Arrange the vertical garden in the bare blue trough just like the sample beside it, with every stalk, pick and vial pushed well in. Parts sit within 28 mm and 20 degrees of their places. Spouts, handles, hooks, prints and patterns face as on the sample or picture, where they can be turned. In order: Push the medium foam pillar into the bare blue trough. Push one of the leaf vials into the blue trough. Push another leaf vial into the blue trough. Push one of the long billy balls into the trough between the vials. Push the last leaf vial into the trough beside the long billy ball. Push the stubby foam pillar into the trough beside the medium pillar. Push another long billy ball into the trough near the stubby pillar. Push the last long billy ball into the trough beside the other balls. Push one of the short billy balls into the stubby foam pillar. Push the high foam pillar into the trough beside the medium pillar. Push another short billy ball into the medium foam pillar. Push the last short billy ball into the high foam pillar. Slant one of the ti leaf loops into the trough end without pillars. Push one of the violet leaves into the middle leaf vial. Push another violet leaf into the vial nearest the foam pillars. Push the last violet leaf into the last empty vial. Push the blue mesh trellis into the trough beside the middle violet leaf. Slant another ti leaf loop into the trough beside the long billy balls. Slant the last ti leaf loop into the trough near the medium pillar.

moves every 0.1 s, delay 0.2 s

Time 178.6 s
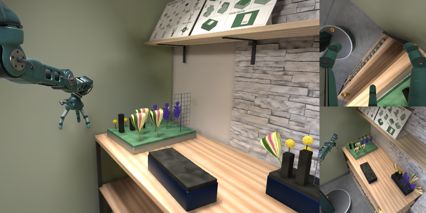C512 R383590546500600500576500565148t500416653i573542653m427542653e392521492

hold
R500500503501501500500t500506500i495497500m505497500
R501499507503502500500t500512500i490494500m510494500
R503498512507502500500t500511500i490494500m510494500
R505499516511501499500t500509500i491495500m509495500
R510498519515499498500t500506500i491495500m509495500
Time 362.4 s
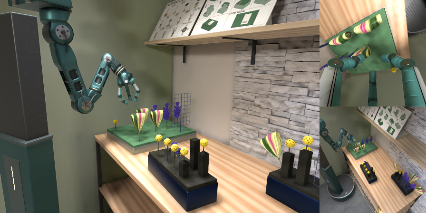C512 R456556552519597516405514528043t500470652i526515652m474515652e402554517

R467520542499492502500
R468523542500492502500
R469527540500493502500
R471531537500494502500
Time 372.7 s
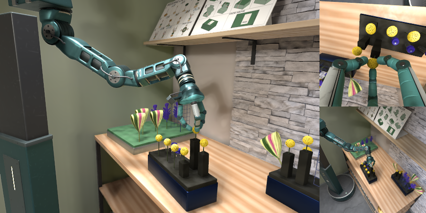C512 R534557440520598492488511599026t500477651i518510651m481511651e459516480

R468487507503501499500
R454496511505502498500
R446501514507502497500t500499500
R443504516508503496500
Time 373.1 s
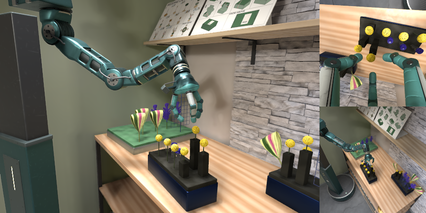C512 R525549442521598494489508599056t500464652i531518652m469518652e452525481

R444505518509503496500
R446505520509503495500
R447505522509503494500
R451501522508503491500
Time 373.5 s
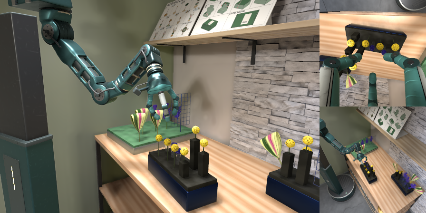C512 R502550449528596504493498600057t500463652i532518652m468518652e436540482

R455496521506502486500
R460497521505502485500
R463506523508502488500
R466519525512503495500
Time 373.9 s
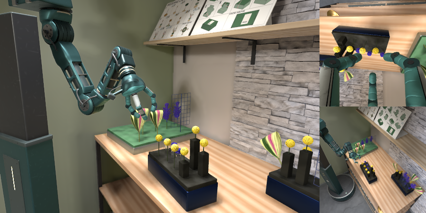C512 R483549458544589511496490599057t500463652i532518652m468518652e418550487

R469531525515504501500
R472539526516504504500
R473542528515504502500
R473540531513504499500
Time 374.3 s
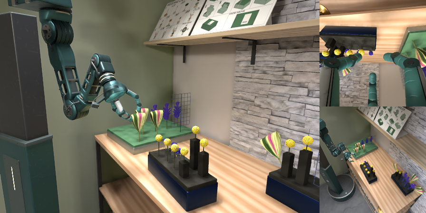C512 R469558469551583524500473596057t500463652i532518652m468518652e400556494

R473537536512504495500
R473533541511504494500
R474528544510504494500
R475522546510504494500
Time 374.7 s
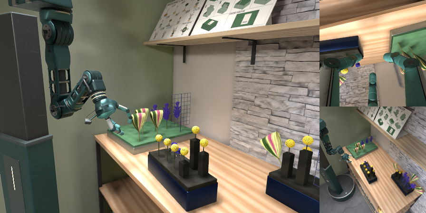C512 R458575483555576536504455589057t500463652i532518652m468518652e374556509

R475516549510503494500
R477510546508503495500
R482504539506502496500
R488501532505502497500
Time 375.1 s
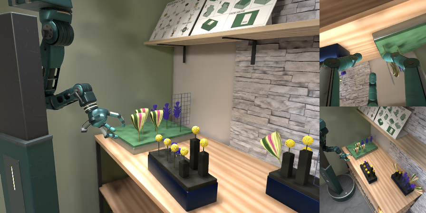C512 R448583504563565543504442582057t500463652i532518652m468518652e347546511

R493500524504502498500
R497500513
hold
hold
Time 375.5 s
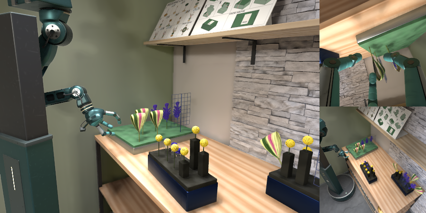C512 R443583516566560545504437578057t500463652i532518652m468518652e340542491

hold
hold
R500499500
hold
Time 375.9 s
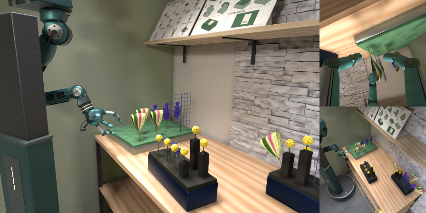C512 R443583516567560545504437578057t500463652i532518652m468518652e340542491

hold
hold
hold
hold
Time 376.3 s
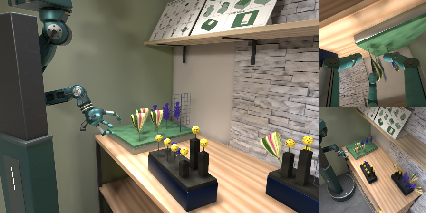C512 R443583516566560545504437578057t500463652i532518652m468518652e341542491

hold
hold
R500500503503499500500
R499499508505497501500
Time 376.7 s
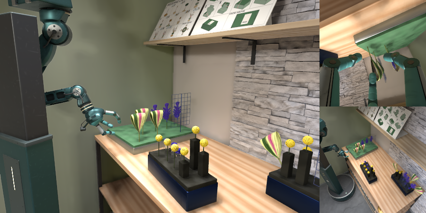C512 R443583516567560545504437578057t500463652i532518652m468518652e341542491

R498498513508496503500
R499495517511495504500
R503491520513494504500
R509485521514493504500
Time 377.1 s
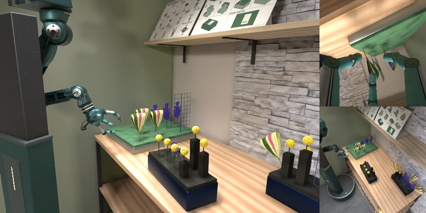C512 R442582521562556555503429570057t500463652i532518652m468518652e341543497

R518478521514493504500
R525472521512493504500
R528472525508495503500
R527477529505497501500
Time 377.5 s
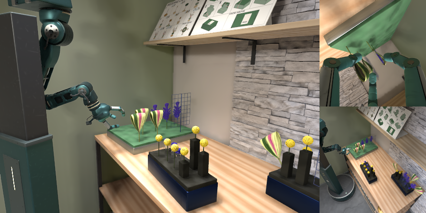C512 R448573531553548570501417556057t500463652i532518652m468518652e355550501

R522488532499500499500
R517498532493504496500
R513502525490507494500
R510501516490509493500
